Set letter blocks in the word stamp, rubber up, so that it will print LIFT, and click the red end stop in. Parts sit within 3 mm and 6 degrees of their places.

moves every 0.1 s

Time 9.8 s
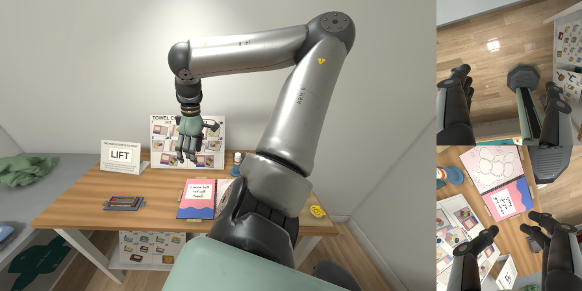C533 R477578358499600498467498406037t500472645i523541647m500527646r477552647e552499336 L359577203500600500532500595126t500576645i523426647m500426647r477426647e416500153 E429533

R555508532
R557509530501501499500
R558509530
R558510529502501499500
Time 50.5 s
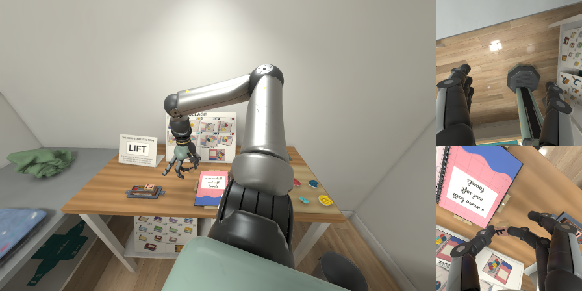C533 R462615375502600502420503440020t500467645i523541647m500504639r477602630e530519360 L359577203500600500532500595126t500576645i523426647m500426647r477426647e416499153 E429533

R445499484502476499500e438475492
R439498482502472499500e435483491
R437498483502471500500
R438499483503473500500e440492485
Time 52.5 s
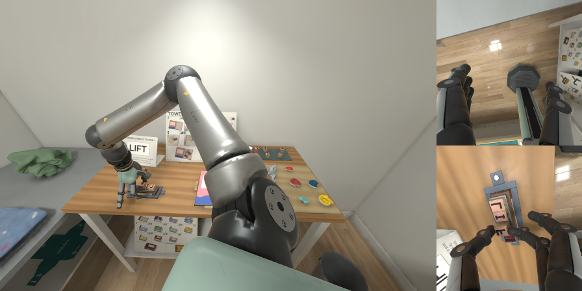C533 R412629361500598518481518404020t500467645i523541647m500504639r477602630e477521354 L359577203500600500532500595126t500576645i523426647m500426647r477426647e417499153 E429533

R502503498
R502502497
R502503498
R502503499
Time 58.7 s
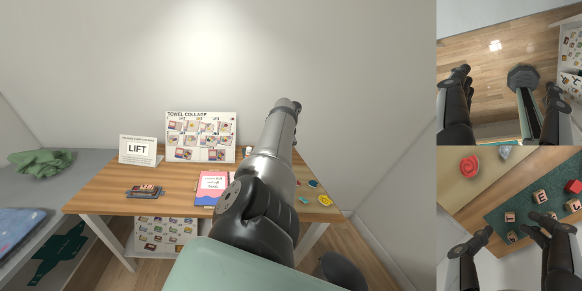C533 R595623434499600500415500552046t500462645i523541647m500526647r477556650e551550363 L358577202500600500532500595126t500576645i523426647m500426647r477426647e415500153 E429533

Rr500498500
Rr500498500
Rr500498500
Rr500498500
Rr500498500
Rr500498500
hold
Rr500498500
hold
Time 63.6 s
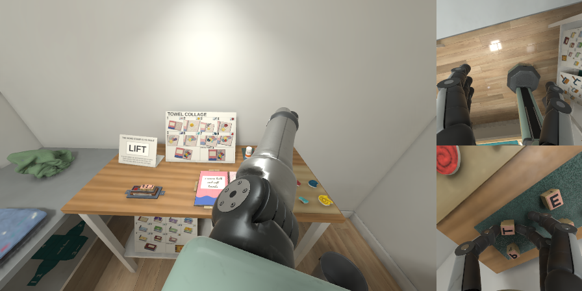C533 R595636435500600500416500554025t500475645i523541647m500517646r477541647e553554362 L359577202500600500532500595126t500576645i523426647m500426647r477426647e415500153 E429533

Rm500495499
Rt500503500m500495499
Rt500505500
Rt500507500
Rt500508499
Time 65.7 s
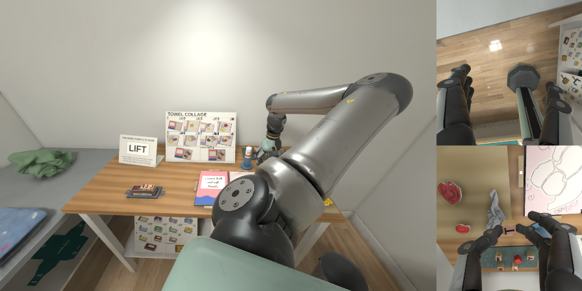C533 R558620393501600501400501498020t500480644i523541647m500518647r477541647e581522327 L358577203500600500532500595126t500576645i523426647m500426647r477426647e415500153 E429533

R442499470499475501500
R440499474499476501500
R440499478499477501500
R439499482499477501500e485505525
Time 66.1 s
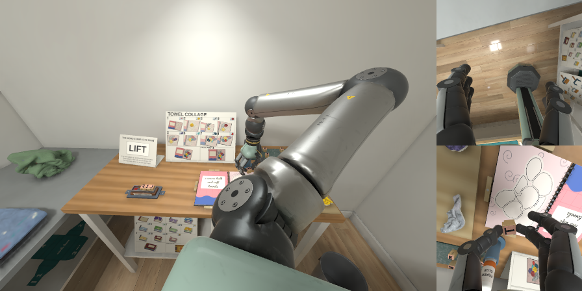C533 R532619382501600501407501462020t500480644i523541647m500518647r477541647e578520330 L359577203500600500532500595126t500576645i523426647m500426647r477426647e415500153 E429533

R439499486499477501500e480508531
R437499489500478501500e472504534
R438499491500479500500e461494534
R437499492500480500500e458498535
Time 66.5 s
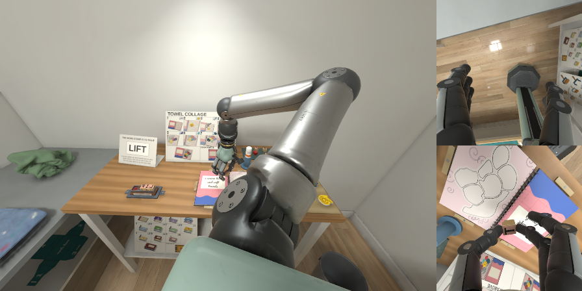C533 R508619377501600501422501437020t500480644i523541647m500518647r477541647e565520343 L359577203500600500532500595126t500576645i523426647m500426647r477426647e415500153 E429533

R436499492499481501500
R437499494500481501500
R448499495500484500500
R461499496500489500500
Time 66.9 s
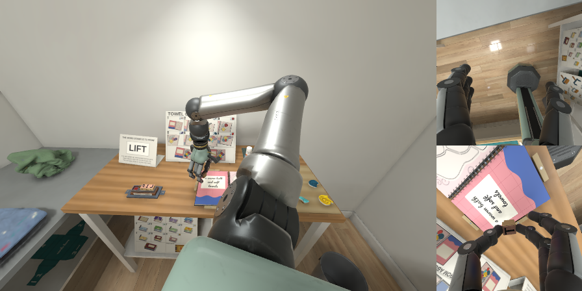C533 R479619374501600500446501416020t500480644i523541647m500518647r477541647e548529359 L359577203500600500532500595126t500576645i523426647m500426647r477426647e416499153 E429533

R469498497500492501500
R471498497501492501500e474514514
R473498497501492500500e472500509
R472499497500492500500e470486504
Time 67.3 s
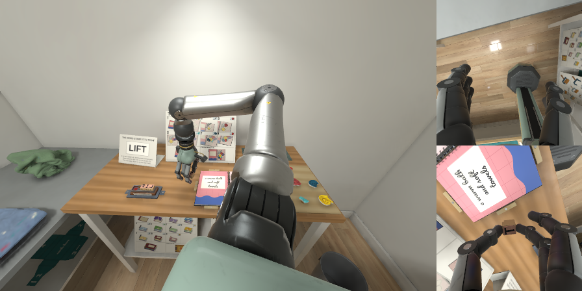C533 R466619373501600500457501410020t500480644i523541647m500518647r477541647e536534365 L359576203500600500532500595126t500576645i523426647m500426647r477426647e416499153 E429533

R471499497500493501500e468471497
R471498496500493501500e466466493
R469498496500492501500e462470492
R457498495500490501500e450473491
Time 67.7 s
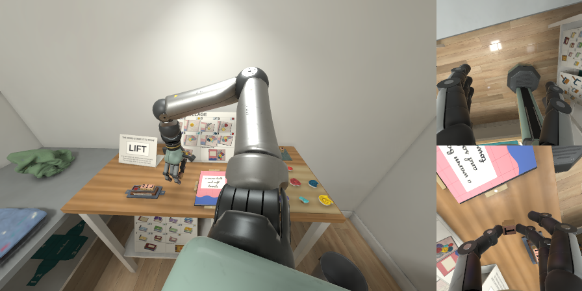C533 R453619372501600500467500406020t500480644i523541647m500518647r477541647e522521363 L359577203500600500532500595126t500576645i523426647m500426647r477426647e416499153 E429533

R445499493500488501500
R439500491500487500500
R438501490500487501500
R441502488500489501500
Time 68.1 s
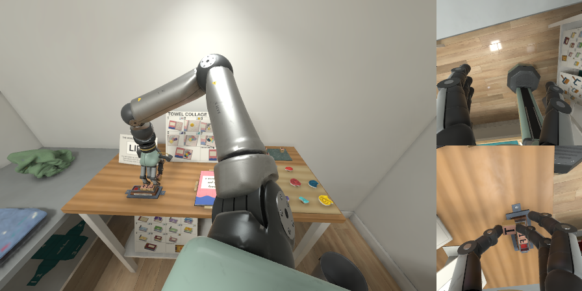C533 R427619369501600500485500401020t500480644i523541647m500518647r477541647e495515357 L359577203500600500532500595126t500576645i523426647m500426647r477426647e416500153 E429533

R448503488501492501500e450507485
R459506489501494501500e461515491
R471509492500496501500
R484511496
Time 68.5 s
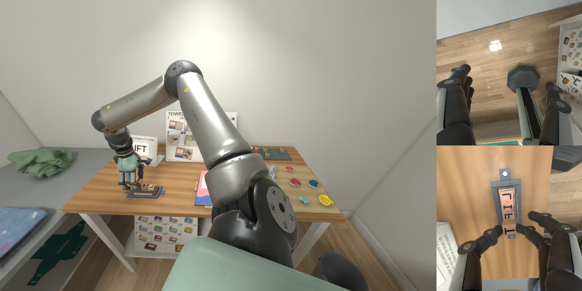C533 R410622364501600500494501400020t500480644i523541647m500518647r477541647e477518352 L359577203500600500532500595126t500576645i523426647m500426647r477426647e417499153 E429533

R495512498
R500507499
hold
hold
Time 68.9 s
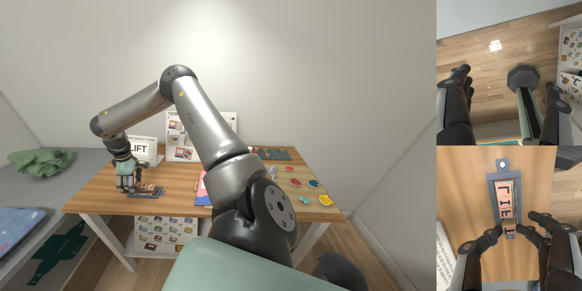C533 R407626363500600500495500400020t500480644i523541647m500518647r477541647e475520352 L359576203500600500532500595126t500576645i523426647m500426647r477426647e417499153 E429533

hold
hold
R501499500
R502499501
hold
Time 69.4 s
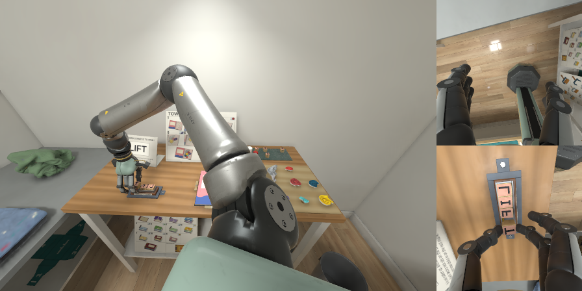C533 R407626364500600500495500400020t500480644i523541647m500518647r477541647e475520352 L359577203500600500532500595126t500576645i523426647m500426647r477426647e417499153 E429533

hold
hold
R502502501495500501500
R503504503490500501500
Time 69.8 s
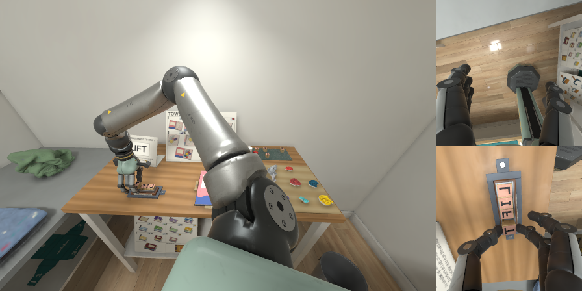C533 R407627365500600495495495400020t500480644i523541647m500518647r477541647e476521353 L359577203500600500532500595126t500576645i523426647m500426647r477426647e417499153 E429533

R503506503492500500500
R502505501
R501503498
R501502496
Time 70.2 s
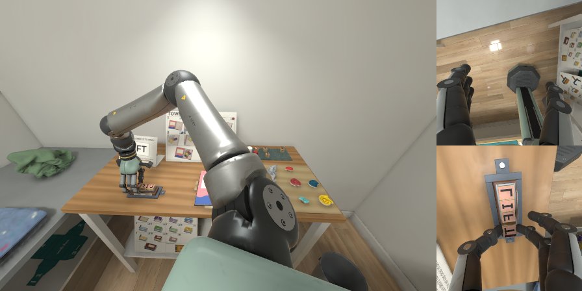C533 R407629364500600490495490401020t500480644i523541647m500518647r477541647e476524354 L359577203500600500532500595126t500576645i523426647m500426647r477426647e417499153 E429533

R502502497
R502502499
R502502500
R502502499
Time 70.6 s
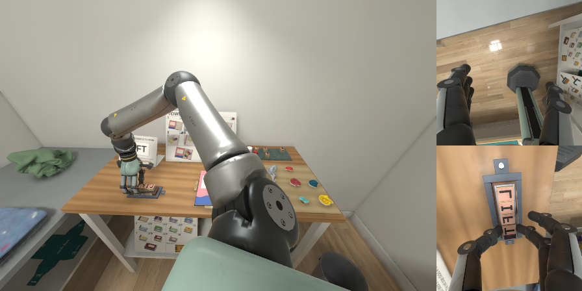C533 R408630364500600490495490401020t500480644i523541647m500518647r477541647e476524355 L359577203500600500532500595126t500576645i523426647m500426647r477426647e416499153 E429533

R502500499
hold
hold
hold
Rt500494500m500503500
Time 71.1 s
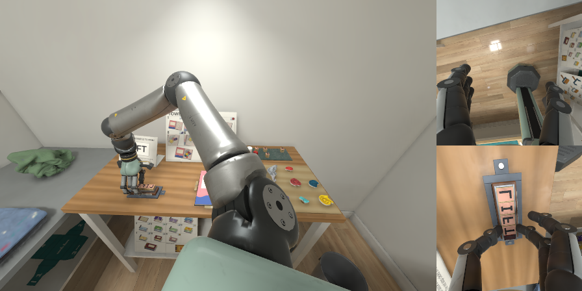C533 R408630364500600490495490401020t500480644i523541647m500518647r477541647e476524355 L359577203500600500532500595126t500576645i523426647m500426647r477426647e417499153 E429533

Rt500495499m500503499
Rt500495499
Rt500494500m500504500
Rt500496501m500505501
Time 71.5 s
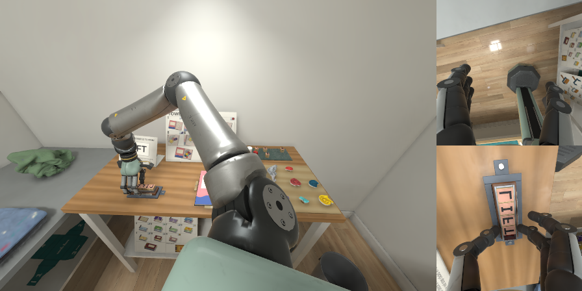C533 R408630364500600490495490401029t500474644i523541647m500522646r477541647e476524355 L359577203500600500532500595126t500576645i523426647m500426647r477426647e416499153 E429533

Rm500505501
hold
Rm500502500
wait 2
R501492499
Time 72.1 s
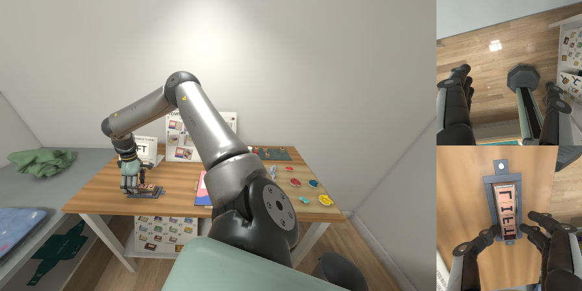C533 R408630364500600490495490401036t500472645i523541647m500526647r477541647e476524355 L359577203500600500532500595126t500576645i523426647m500426647r477426647e417499153 E429533

R503485500
R513483504500499500500
R525484508
R540485515501498500500
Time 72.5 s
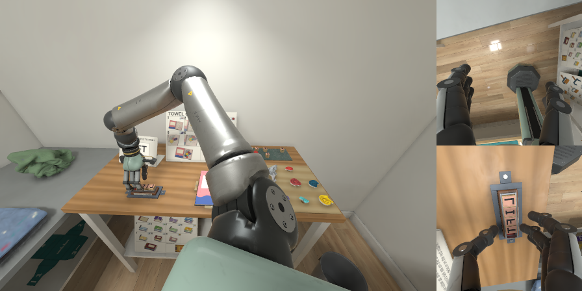C533 R413624366500600490496490401036t500472645i523541647m500526647r477541647e483521356 L359577203500600500532500595126t500576645i523426647m500426647r477426647e417499153 E429533

R551485520501497500500
R558485523500497500500
R559484524500496500500
R558483524501495499500
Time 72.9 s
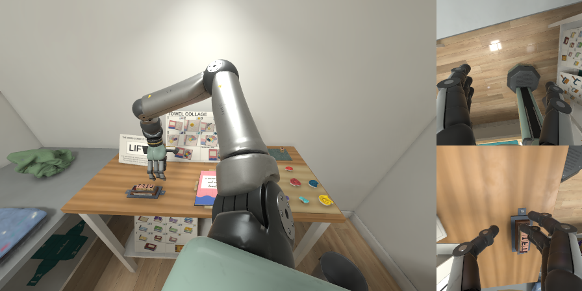C533 R436618376499600491501491400036t500472645i523541647m500526647r477541647e505518361 L359576202500600500532500595126t500576645i523426647m500426647r477426647e416499153 E429533

R556482524501495499500e544502503
R555481525501495499500e540495497
R556480526501495499500e536487490
R556478526502495499500e528479484
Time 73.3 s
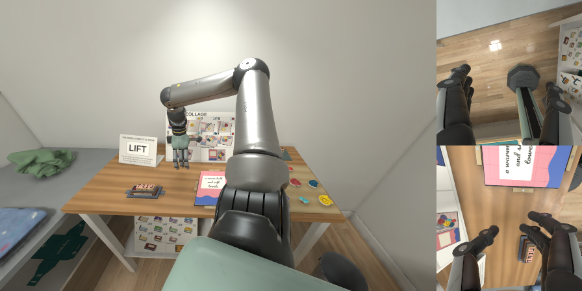C533 R457612386500600492508492401036t500472645i523541647m500526647r477541647e525516360 L359577203500600500532500595126t500576645i523426647m500426647r477426647e416499153 E429533

R557477526502495499500e525477481
R556476527502495499500
R556476527501494499500
R556477528501494499500
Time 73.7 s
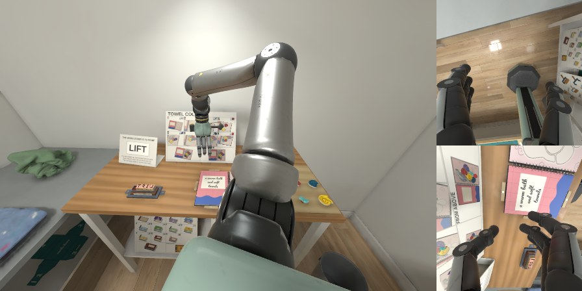C533 R484601399500600494518494402036t500472645i523541647m500526647r477541647e536508352 L359577203500600500532500595126t500576645i523426647m500426647r477426647e416500153 E429533

R555478528501494499500
R554479527501494499500
R553480527502494499500
R555482529502494500500
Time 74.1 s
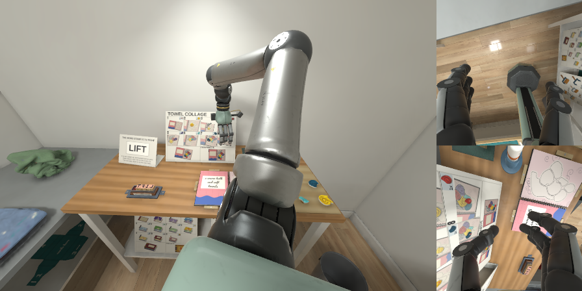C533 R504594411501600495525495403036t500472645i523541647m500526647r477541647e539504347 L359577203500600500532500595126t500576645i523426647m500426647r477426647e416500153 E429533

R556485530501494500500
R555492529501494500500
R555498530502494499500
R554508530502493500500
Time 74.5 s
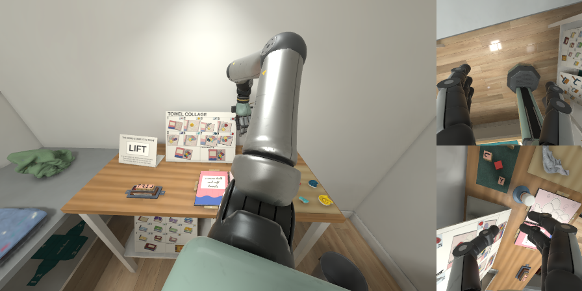C533 R528589424500600497534497406036t500472645i523541647m500526647r477541647e536505350 L359577203500600500532500595126t500576645i523426647m500426647r477426647e416500153 E429533

R551518528501493500500
R545532524501494500500
R538544520502495500500
R529551514502495500500
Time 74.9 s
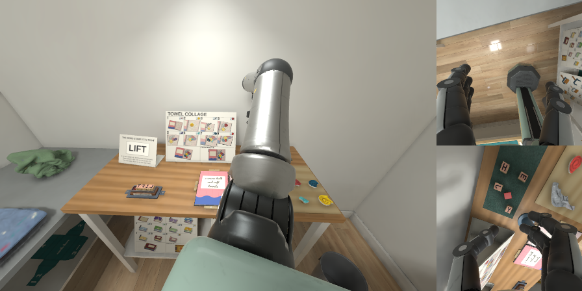C533 R551602437500600498544499410036t500472645i523541647m500526647r477541647e537519358 L359577202500600500532500595126t500576645i523426647m500426647r477426647e416500153 E429533

R521552509501496500500
R513547505501497500500
R507540502
R503528501
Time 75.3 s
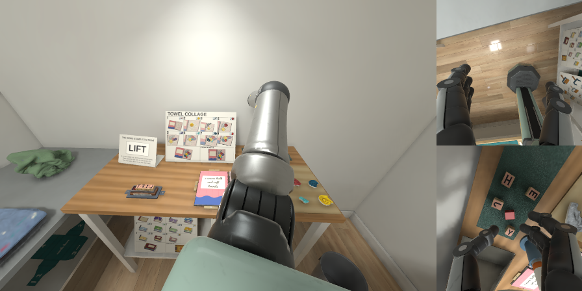C533 R557623441500600499548499412036t500472645i523541647m500526647r477541647e541533363 L359577202500600500532500595126t500576645i523426647m500426647r477426647e415500152 E429533

R502518499
R501508499
hold
hold
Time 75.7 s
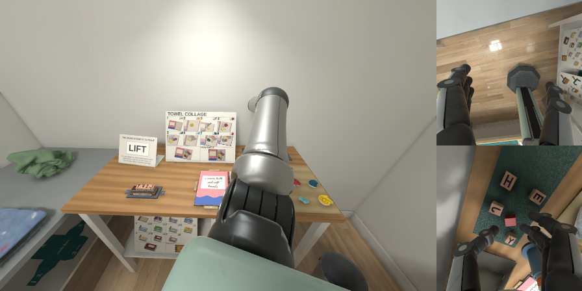C533 R558628441500600499548500412036t500472645i523541647m500526647r477541647e541536364 L359577202500600500532500595126t500576645i523426647m500426647r477426647e415500152 E429533

R500499498
hold
R501500498
R501505498501499500500
R500510497500498500500
R500511497500499500500
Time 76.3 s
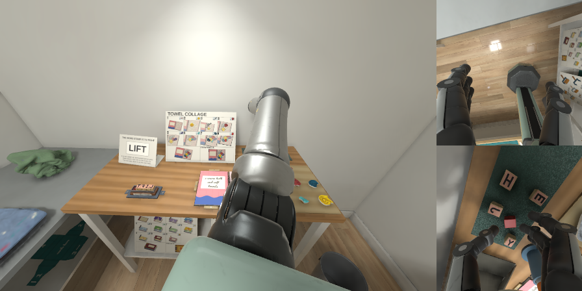C533 R557631441500600500549500413036t500472645i523541647m500526647r477541647e542537364 L359577202500600500532500595126t500576645i523426647m500426647r477426647e415500153 E429533

R500510499
R500508499
R501506498
R501505498
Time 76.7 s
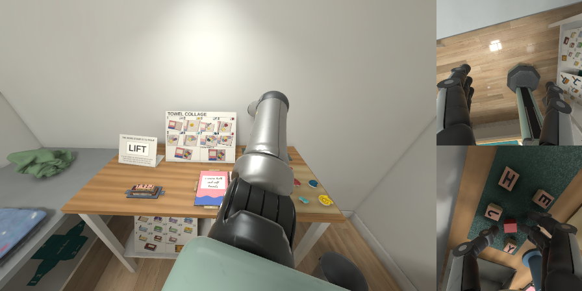C533 R557635441500600500549500413036t500472645i523541647m500526647r477541647e543539364 L359577202500600500532500595126t500576645i523426647m500426647r477426647e416500153 E429533

R501503498
R501501499
hold
hold
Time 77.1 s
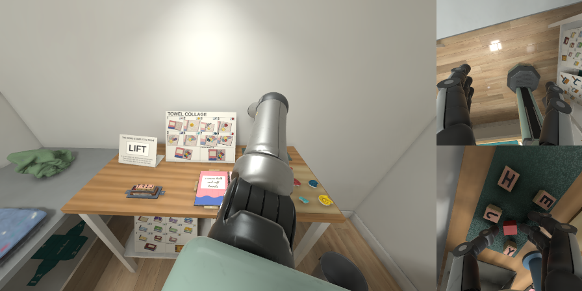C533 R558636441500600500549500413036t500472645i523541647m500526647r477541647e543540365 L359577202500600500532500595126t500576645i523426647m500426647r477426647e416500153 E429533

hold
hold
hold
R500498497
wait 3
Rt500506500m500497501
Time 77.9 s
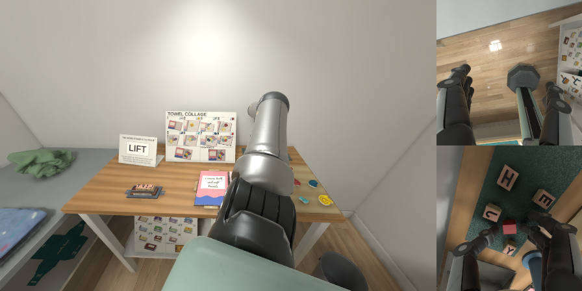C533 R557636440500600500549500413036t500472645i523541647m500526647r477541647e543539364 L359577202500600500532500595126t500576645i523426647m500426647r477426647e416500153 E429533

Rm500495500
Rt500506500
Rm500494499
Rm500495499
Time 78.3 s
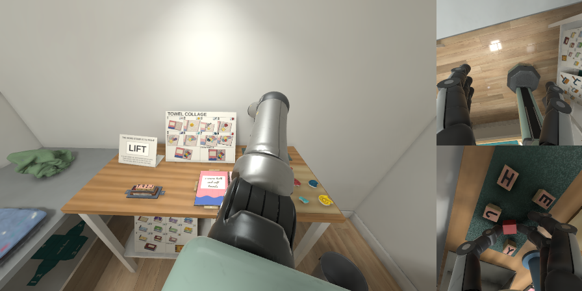C533 R557636440500600500549500413024t500478645i523541647m500520647r477541647e543539364 L359577202500600500532500595126t500576645i523426647m500426647r477426647e416500153 E429533

Rm500495499
Rm500495499
Rm500495499
Rm500495499
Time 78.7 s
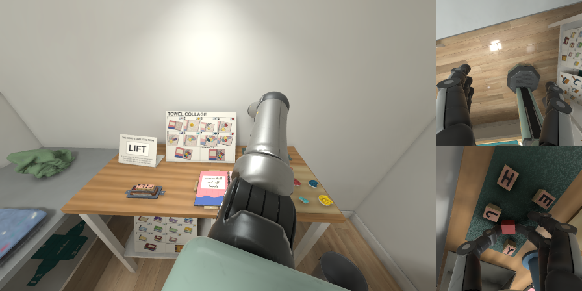C533 R557636440500600500549500413021t500478645i523541647m500517646r477541647e543539364 L359577202500600500532500595126t500576645i523426647m500426647r477426647e416500153 E429533

Rt500502500
hold
Rt500503500
R501498499t500504499
R501491499
R500481498
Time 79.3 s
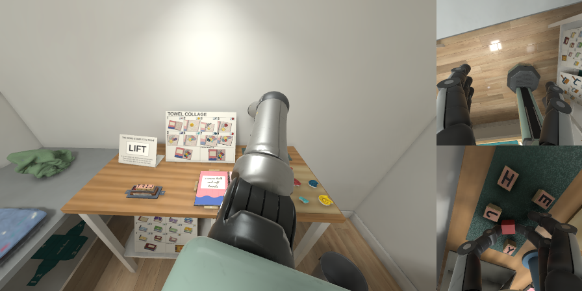C533 R557635441500600500549500413021t500478645i523541647m500517647r477541647e543539364 L359577202500600500532500595126t500576645i523426647m500426647r477426647e416500153 E429533

R498465498
R495453497500501500500
R489444495500502500500
R483442492500502500500
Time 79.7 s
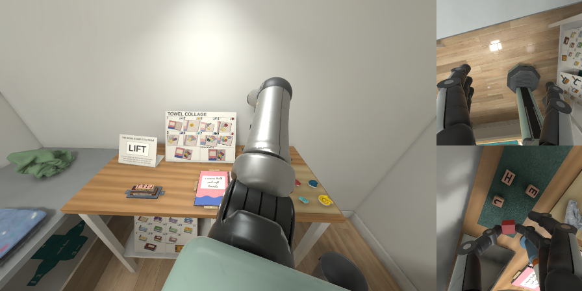C533 R555616440500600500548500412020t500479645i523541647m500517647r477541647e540527361 L359577202500600500532500595126t500576645i523426647m500426647r477426647e415500152 E429533

R477444488500503501500
R471447485500504501500e488468487
R463454481499505500500
R456463477499505500500
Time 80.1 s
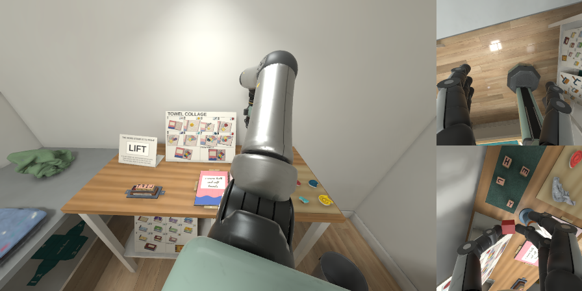C533 R542593434500600500543500410020t500479645i523541647m500517647r477541647e536511354 L359576202500600500532500595126t500576645i523426647m500426647r477426647e415499153 E429533

R451475473500505501500
R448484471500506501500
R447493470500506501500
R446501470499506501500
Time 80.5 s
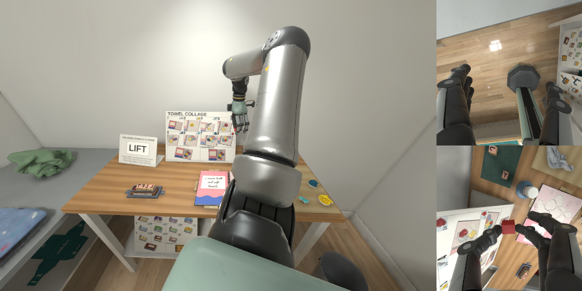C533 R520586422500600501535501406020t500479645i523541647m500517647r477541647e538502347 L359577203500600500532500595126t500576645i523426647m500426647r477426647e416499153 E429533

R445506470499506501500
R446510470500506501500
R447513470500506501500
R448515470500506501500
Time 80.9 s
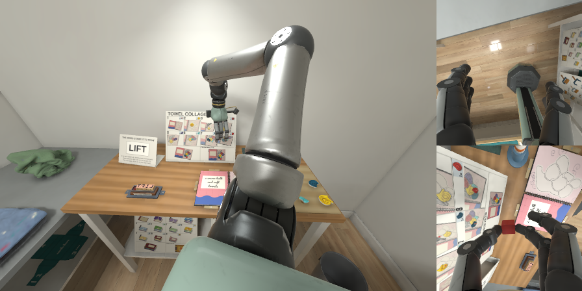C533 R496590410500600501526501403020t500479645i523541647m500517647r477541647e538503347 L359577203500600500532500595126t500576645i523426647m500426647r477426647e416499153 E429533

R447517471500506501500
R448517472500505501500
R448518471500505501500
R447519471500506501500
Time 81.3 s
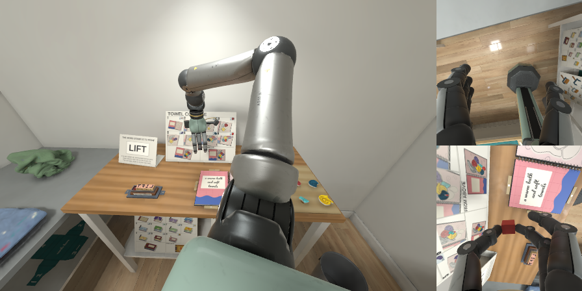C533 R473598397500600501518501402020t500479645i523541647m500517647r477541647e532507352 L359577203500600500532500595126t500576645i523426647m500426647r477426647e416499153 E429533

R448518472500506501500
R447519472500505501500
R447518473500505501500
R448517473500505501500
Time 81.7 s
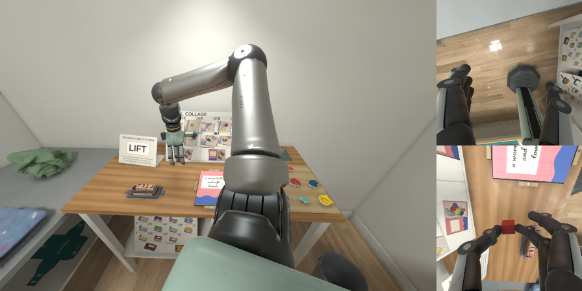C533 R450607385500600501509501400020t500479645i523541647m500517647r477541647e516510357 L359577203500600500532500595126t500576645i523426647m500426647r477426647e416499153 E429533

R447516473500505501500
R446516473500505501500
R444515473500505501500
R445514475500504501500
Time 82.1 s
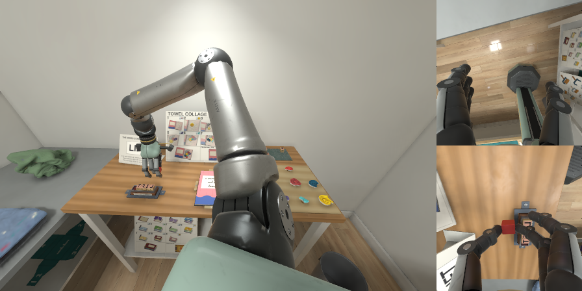C533 R429614375500600501502501400020t500479645i523541647m500517647r477541647e494512355 L359577203500600500532500595126t500576645i523426647m500426647r477426647e416499153 E429533

R448512477500503501500e452515492
R454511479500503502500
R463511484
R473511488500501501500
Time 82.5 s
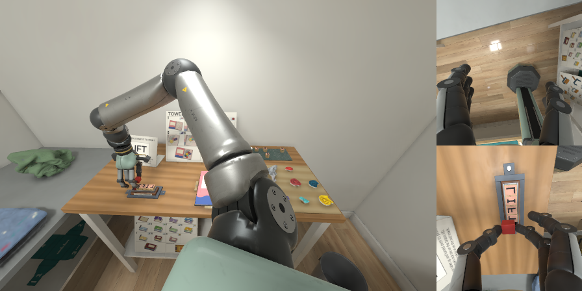C533 R406621365500600501497501400020t500479645i523541647m500517647r477541647e476518351 L359577203500600500532500595126t500576645i523426647m500426647r477426647e417499153 E429533

R486512493
R495512497
R500507500
hold
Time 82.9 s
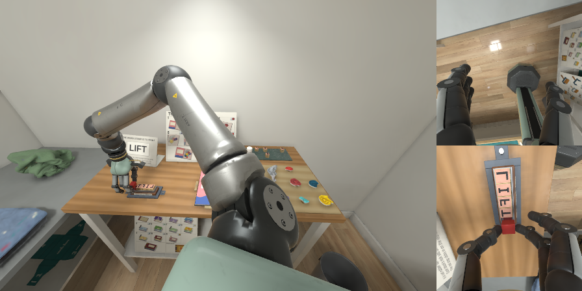C533 R402625363499600501497501400020t500479645i523541647m500517647r477541647e471521350 L359577203500600500532500595126t500576645i523426647m500426647r477426647e417499153 E429533

hold
hold
hold
hold
R501499500
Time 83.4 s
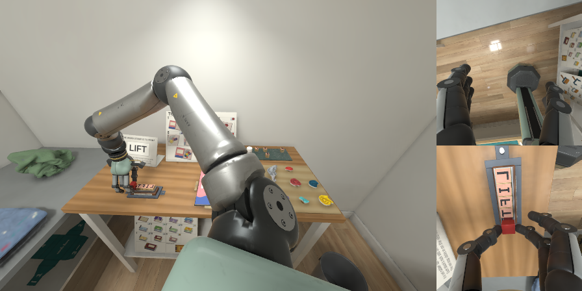C533 R402625364499600501497501400020t500479645i523541647m500517647r477541647e471521350 L359577203500600500532500595126t500576645i523426647m500426647r477426647e417499153 E429533

R502499501
hold
R501499499
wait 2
R501503498507500500500e494504498
